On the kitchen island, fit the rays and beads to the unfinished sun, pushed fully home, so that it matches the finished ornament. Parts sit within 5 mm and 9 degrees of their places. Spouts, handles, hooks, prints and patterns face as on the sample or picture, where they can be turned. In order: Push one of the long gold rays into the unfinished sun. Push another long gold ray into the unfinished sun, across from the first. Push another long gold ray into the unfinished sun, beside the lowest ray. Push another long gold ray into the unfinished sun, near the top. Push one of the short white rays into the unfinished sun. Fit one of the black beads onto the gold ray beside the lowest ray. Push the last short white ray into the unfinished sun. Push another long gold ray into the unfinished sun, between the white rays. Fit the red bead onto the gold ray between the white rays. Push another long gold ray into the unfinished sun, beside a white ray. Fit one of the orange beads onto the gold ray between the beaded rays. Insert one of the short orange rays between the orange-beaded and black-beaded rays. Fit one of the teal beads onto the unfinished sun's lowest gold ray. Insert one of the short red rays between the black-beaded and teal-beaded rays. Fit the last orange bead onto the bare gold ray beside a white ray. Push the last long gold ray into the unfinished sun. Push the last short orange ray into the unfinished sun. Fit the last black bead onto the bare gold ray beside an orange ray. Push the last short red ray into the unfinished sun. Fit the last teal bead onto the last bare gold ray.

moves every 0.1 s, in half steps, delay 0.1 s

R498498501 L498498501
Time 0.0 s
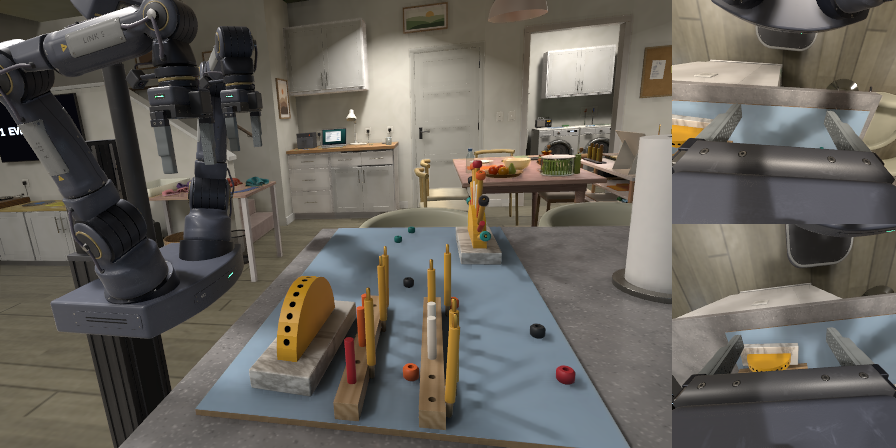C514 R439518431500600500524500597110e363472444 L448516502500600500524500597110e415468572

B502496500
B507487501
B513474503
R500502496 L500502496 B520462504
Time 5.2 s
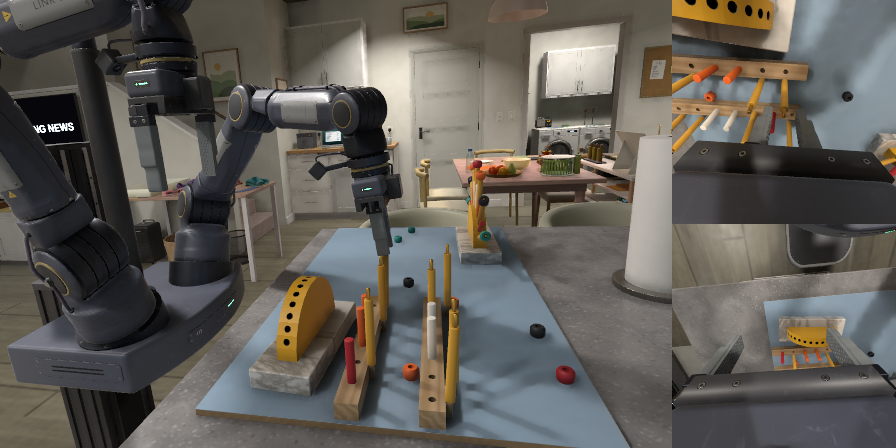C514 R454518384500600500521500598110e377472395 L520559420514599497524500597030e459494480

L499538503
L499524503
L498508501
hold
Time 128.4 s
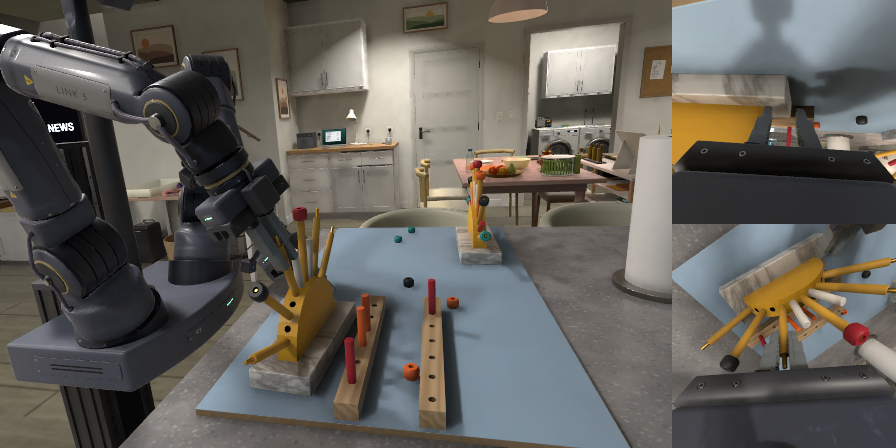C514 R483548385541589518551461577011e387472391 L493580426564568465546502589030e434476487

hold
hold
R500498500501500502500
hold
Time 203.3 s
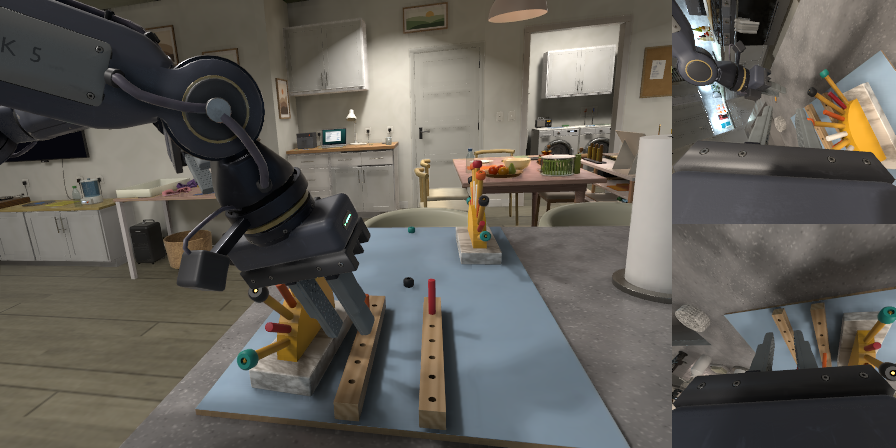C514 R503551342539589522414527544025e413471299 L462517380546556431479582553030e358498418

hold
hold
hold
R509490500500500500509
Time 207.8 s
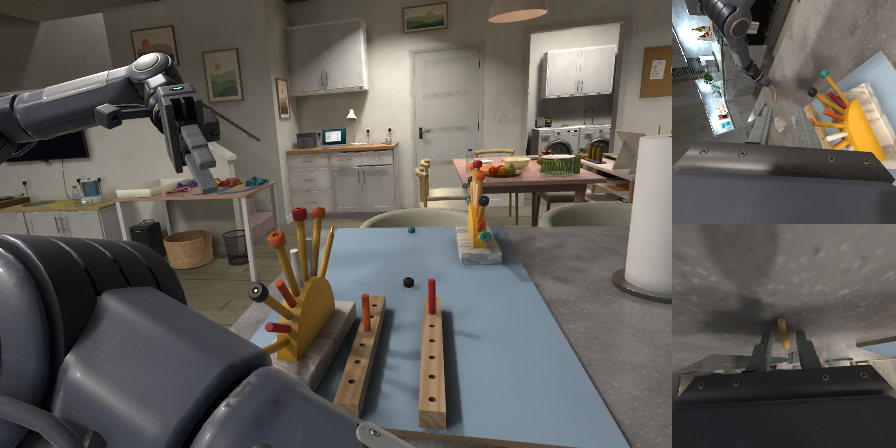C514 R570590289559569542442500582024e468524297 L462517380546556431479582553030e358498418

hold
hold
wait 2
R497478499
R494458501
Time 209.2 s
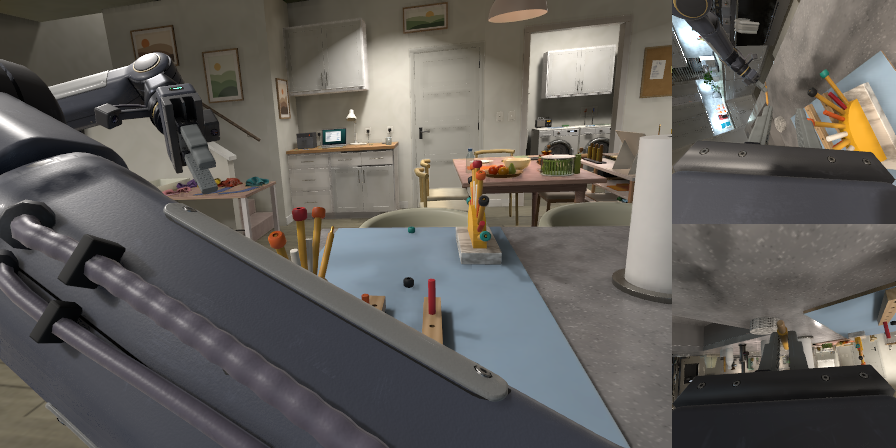C514 R551564300552560561426497567011e455500298 L462517380545556431479582553030e358498418

R414442565515466490500
R411448569517464490500
R409458570516464488500
R407464569516464488500
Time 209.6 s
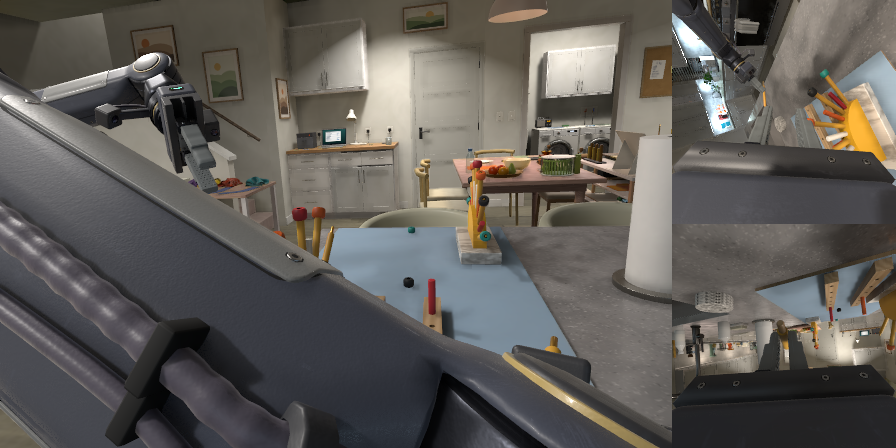C514 R533552314540548578412498547011e445489298 L462517380545556431479582553030e358498418

R406468567515466490500
R403470566515466490500
R399472566515464489500
R398474564515464489500
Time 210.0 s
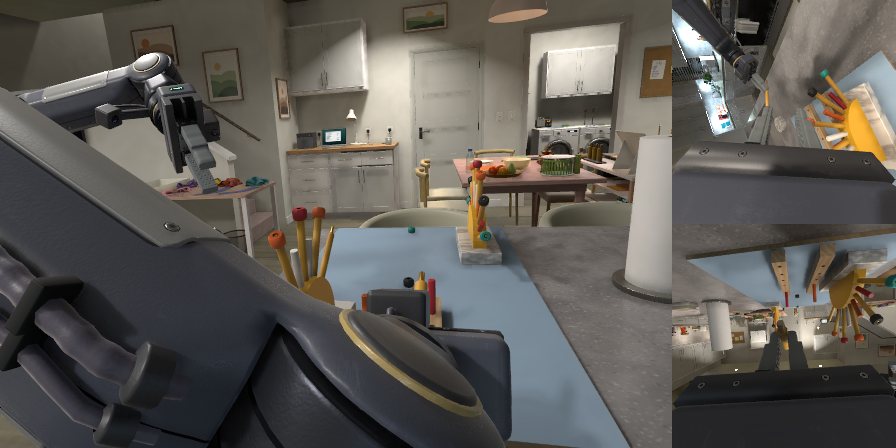C514 R514546329523536591403502524011e437483298 L462517380545556431479582553030e358498418

R401474563515466490500
R400472561517466490500
R400470561516466488500
R402468560515466489500
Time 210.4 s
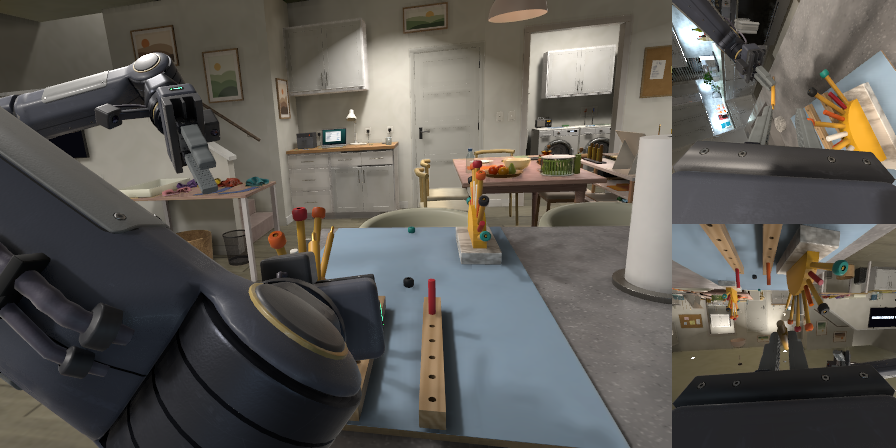C514 R493540343502524597400509499011e430478298 L462517380545556431479582553030e358498418

R411466560513470490500
R418464561512474492500
R438464556506484495500
R461464548
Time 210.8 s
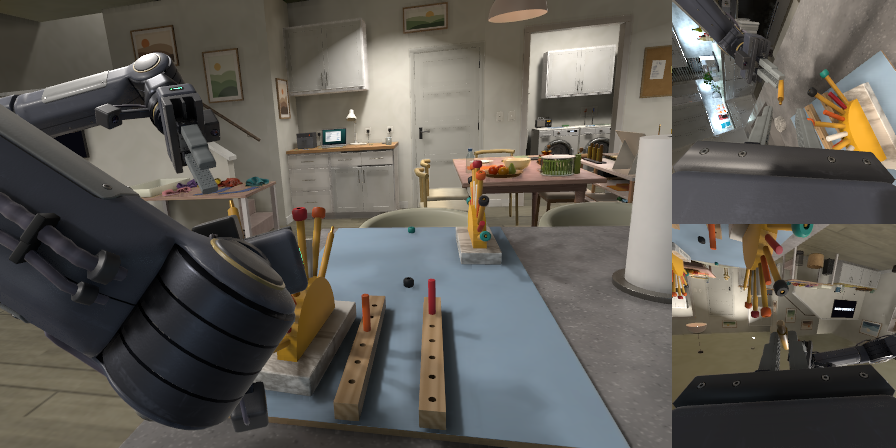C514 R474533356481515597404517479011e424475298 L462517380545556431479582553030e358498418

R475470536
R485478525
R493488512
hold
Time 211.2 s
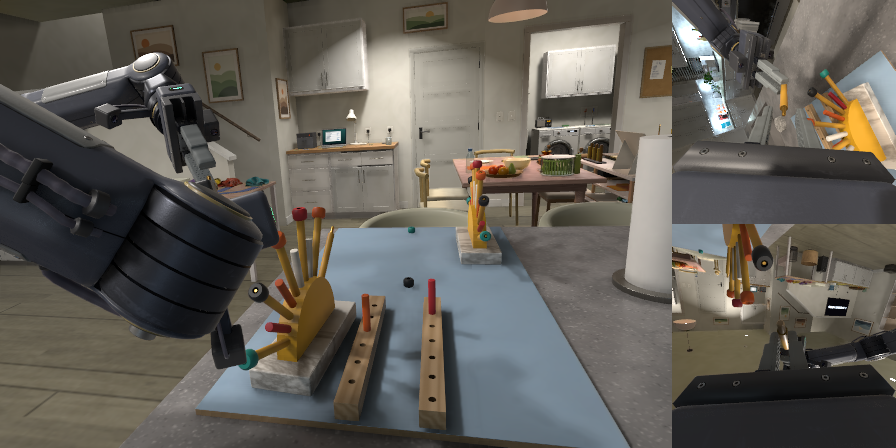C514 R468527365479515597405518477011e418473298 L462517380545556431479582553030e358498418

hold
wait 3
R497500499
hold
hold
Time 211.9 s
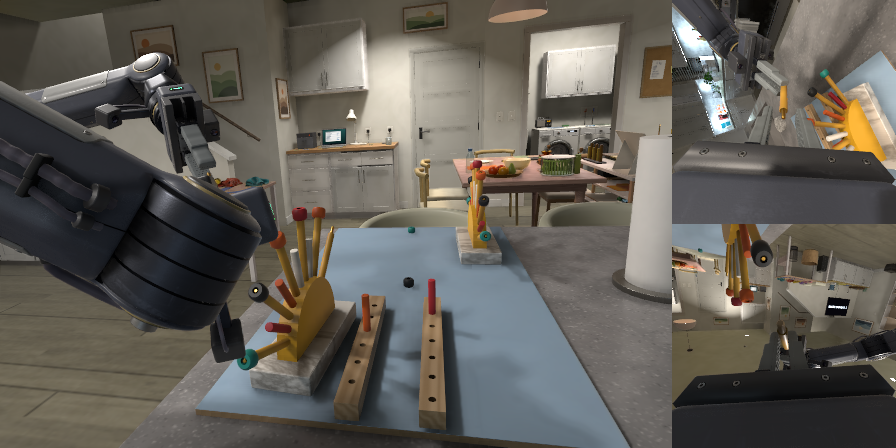C514 R468527365479515597405518477011e417472298 L462517380546556431479582553030e358498418

R497498499
hold
B501501498
B504505493
B508511486
B513517478
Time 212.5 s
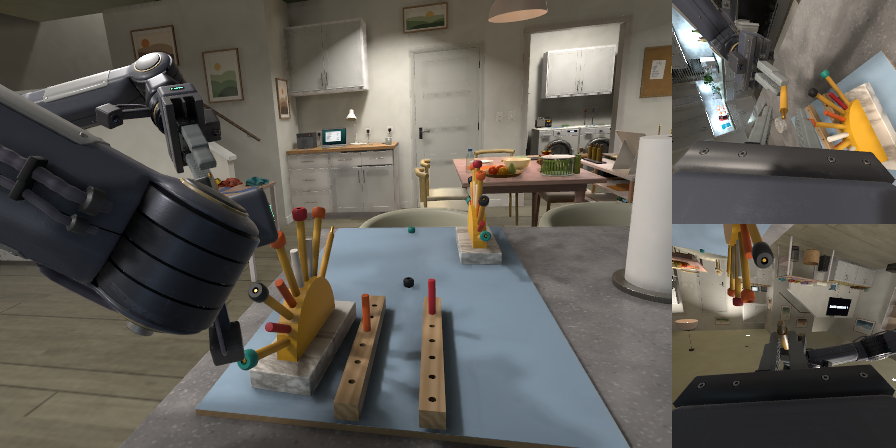C514 R468527365481514597404518478011e417472298 L463517379544556430480582554030e359498419

B518522470
B522527463
B526532457
B530536450
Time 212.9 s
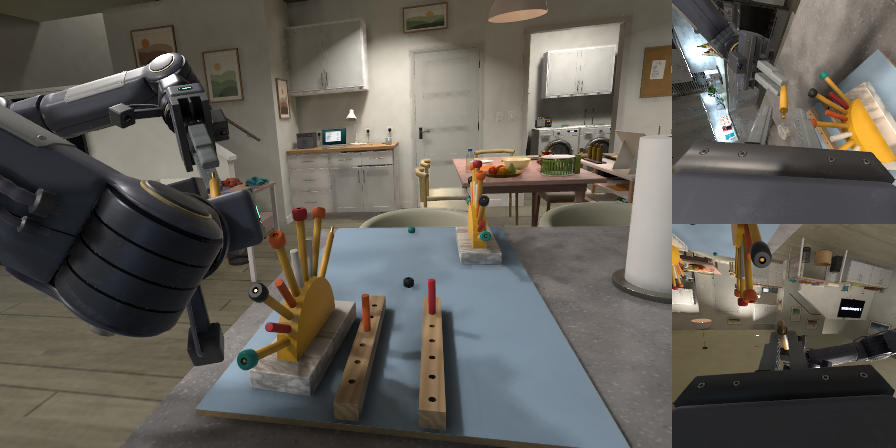C514 R468527365488515598403518486011e411472303 L463517381539556427484582555030e363498428

B533539445
B537543439
B541547434
B544550429
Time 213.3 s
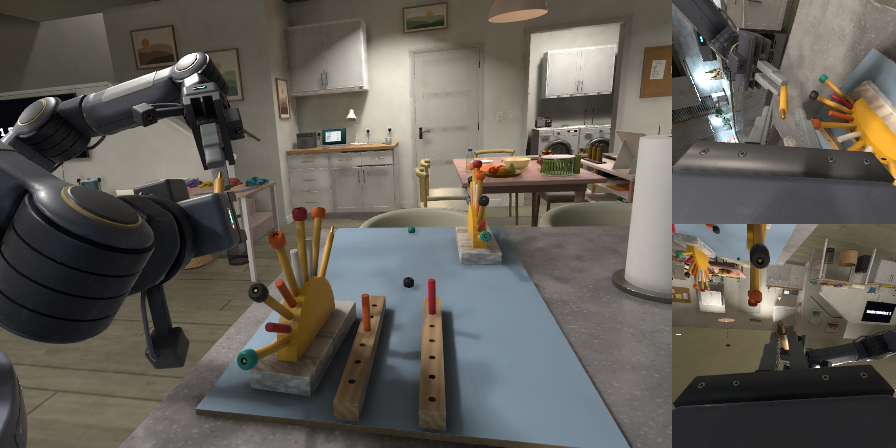C514 R467527365507514599402518504011e401472313 L465517381525556421495582557030e374498445

B544551428
B547554424
B548555423
B547554424
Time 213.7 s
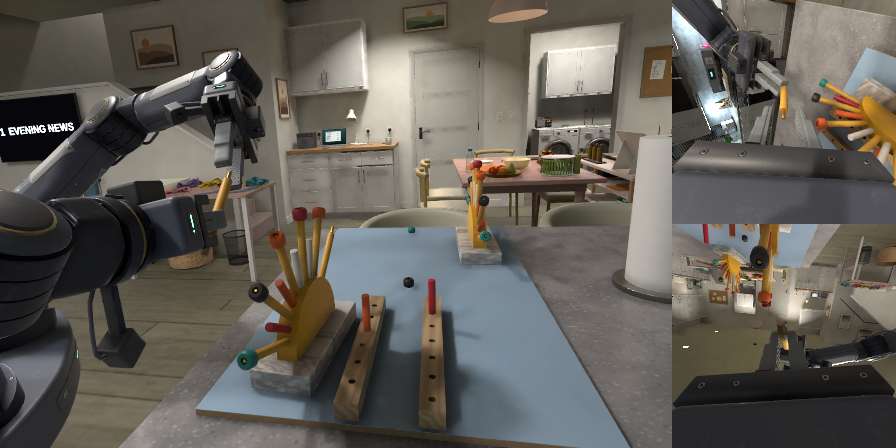C514 R466527366529515595405518526011e391472330 L468517382506556418508582557030e393498464

B548555422
B548555422
B546552426
B546552426
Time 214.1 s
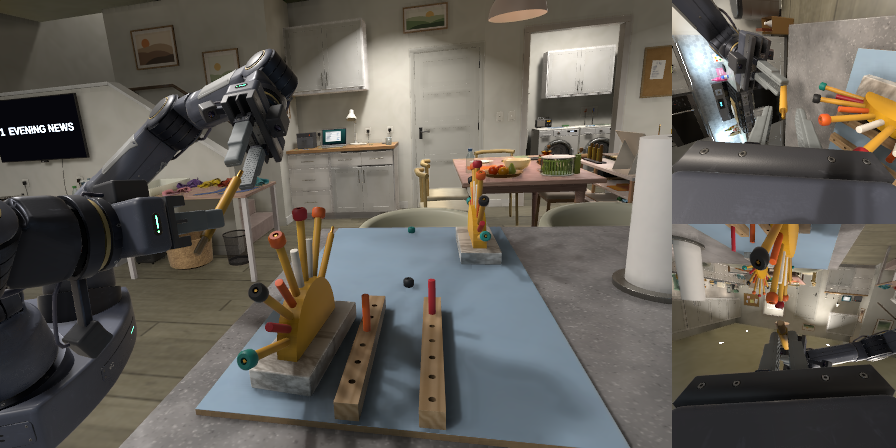C514 R466527367550515586414518547011e384473349 L471517382487556418520582553030e417498479

B543549431
B540547434
B538545437
B534540444
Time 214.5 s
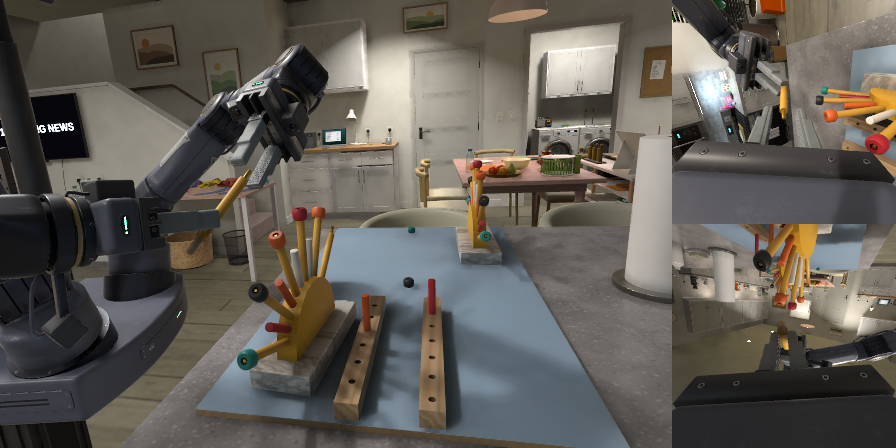C514 R465527367565515575424518562011e381472367 L473517381472556422530582549030e441498487

B531536449
B527532455
B522528462
B518523469
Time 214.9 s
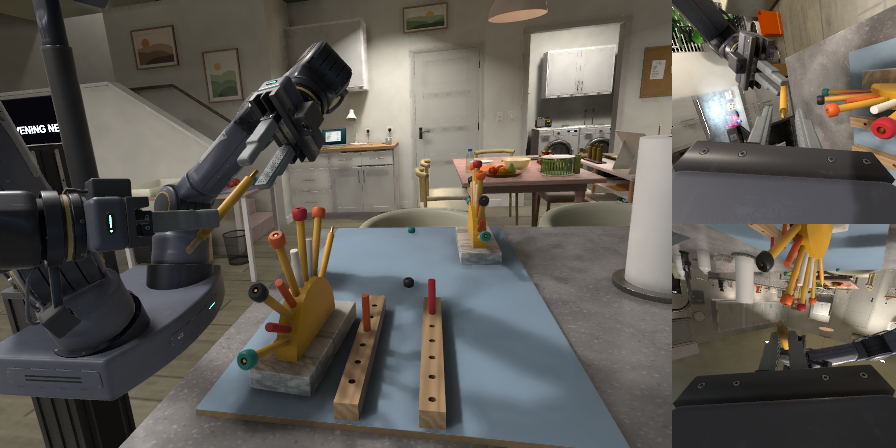C514 R466527368576515564435518573011e382472381 L476517381461556427537582543030e460498490

B515518475
B510512483
B505506492
hold
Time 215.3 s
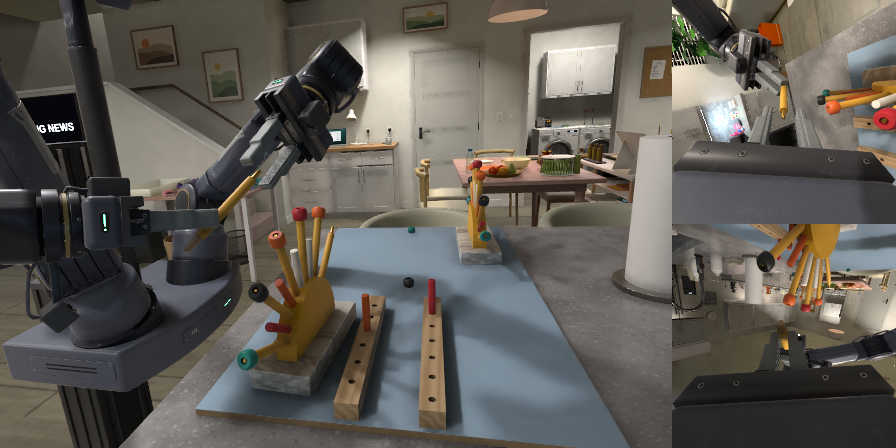C514 R466527369580515558441518578011e383472388 L477517380455556431540582540030e470498491

hold
hold
hold
hold
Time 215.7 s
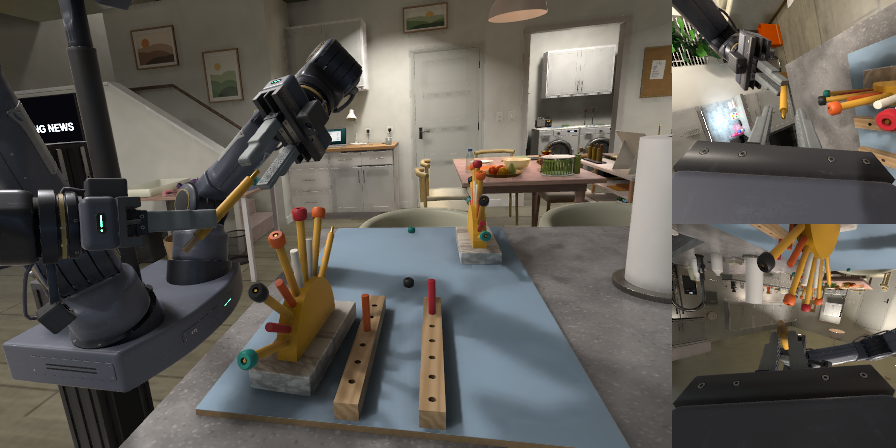C514 R465527368580515558441518578011e383472388 L476517380455556431541582540030e470498491

hold
hold
L489508492
L482516480498500501500
L477522475
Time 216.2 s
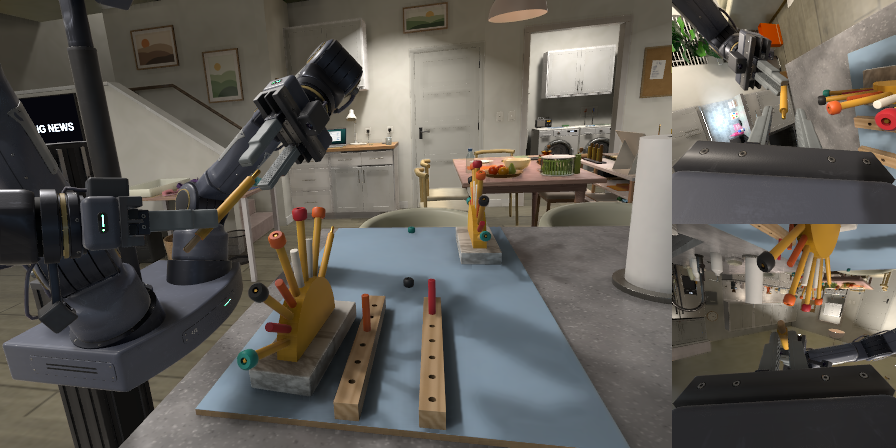C514 R465527369580515558441518578011e384472388 L476517379455556431541582540030e470498490

L478520477
L482514486
L488508493
hold
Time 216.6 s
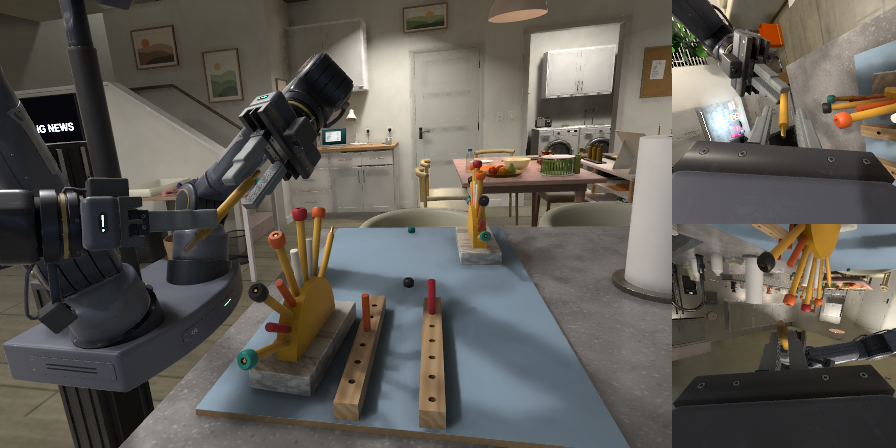C514 R465527368580515558441518578011e383472388 L472522374455556430540582540030e470499487

hold
hold
L499498503500500500470
hold
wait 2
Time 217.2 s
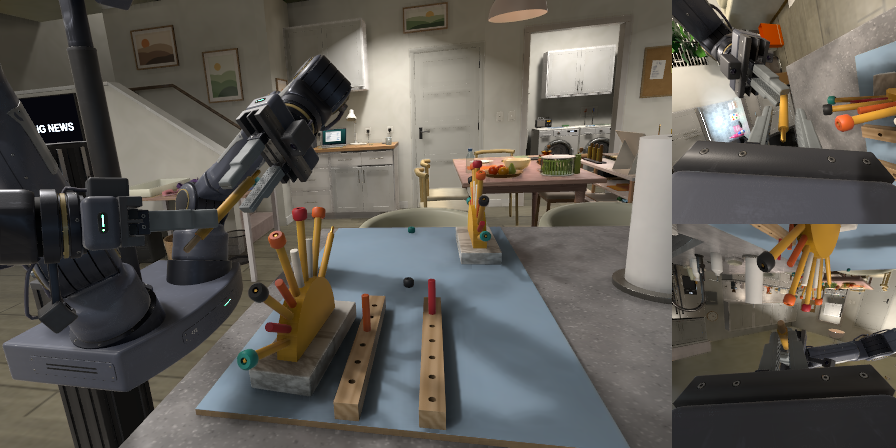C514 R465527369580515558441518578011e383472388 L471523373455556431540582540030e470499487

hold
hold
hold
hold
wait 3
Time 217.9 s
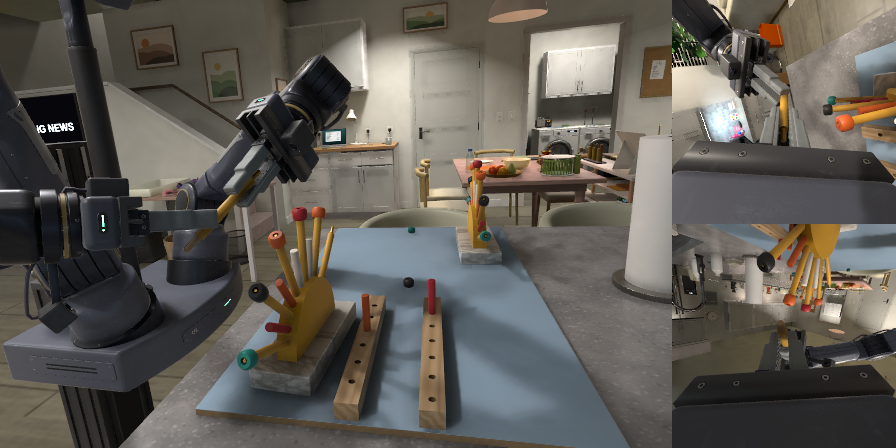C514 R465527369580515558441518578011e383472388 L471523373454556431540582540011e470499487

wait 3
R499498503500500500520
hold
hold
L496496502
hold
hold
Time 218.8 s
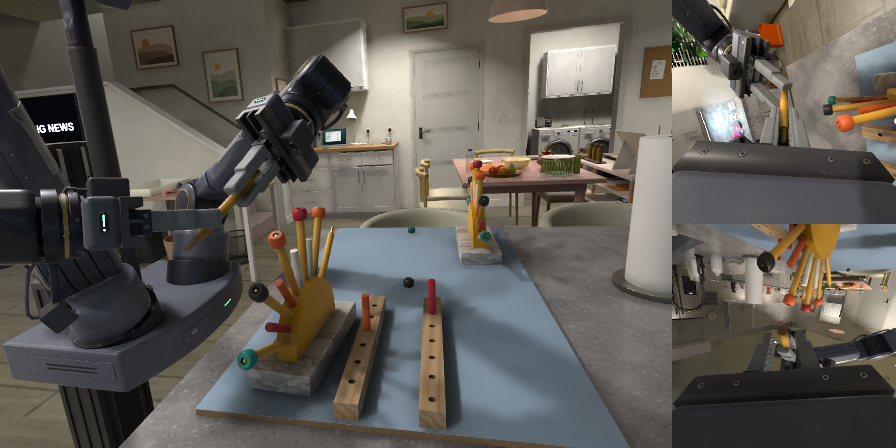C514 R466527368580515558441518578031e384472388 L471522373454556431540582540011e470499487

hold
hold
R488490497 L509488514
R480486494 L520480528
R479494499 L523480549498498501500
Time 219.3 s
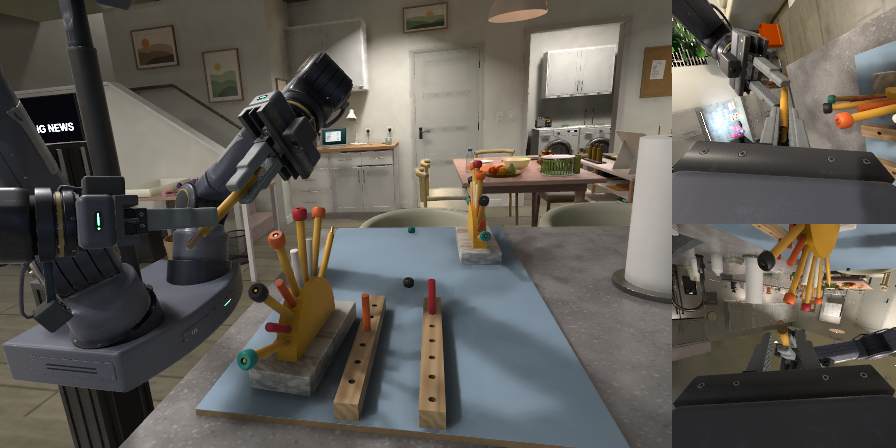C514 R465527368580515558441518578031e383472388 L472522374455556431540582540011e470499487

R484508508499502503500 L520490566
R490524516499508507500 L514504584496492502500
R496540524499514512500 L506518597493488503500
R500552524501520515500 L500528602491484504500
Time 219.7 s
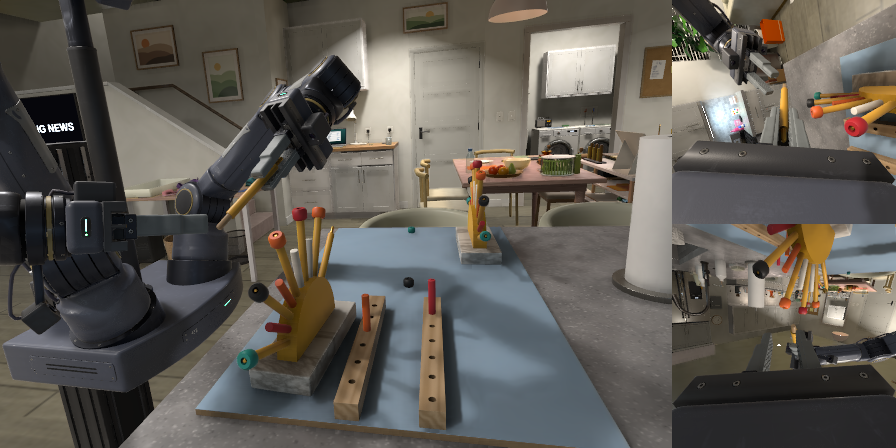C514 R462530369582518554443516581031e382472391 L477521389457553427537584540011e472495501

R503562521500522518500 L497536601492482506500
R504568513501524520500 L497544597492484506500
R506570508501524520500 L500550593492484506500
R510572502499524521500 L509558589492482506500
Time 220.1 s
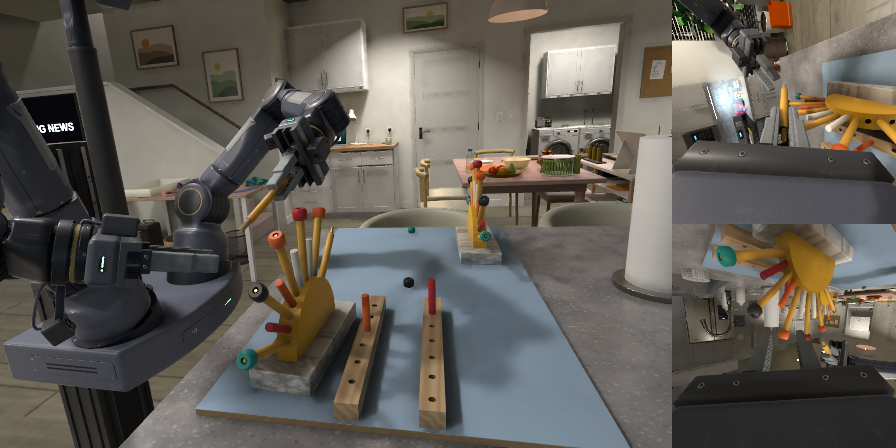C514 R463543373587528540456509589031e380471394 L478529410465547419529588538011e469490527

R511570499499524521500 L516564585490482507500e498528589
R513568498499522521500 L527570576489484505500e508544578
R516568497501524520500 L540574570491482504500e514552571
R521566497501524520500 L547574562492482506500e518560560
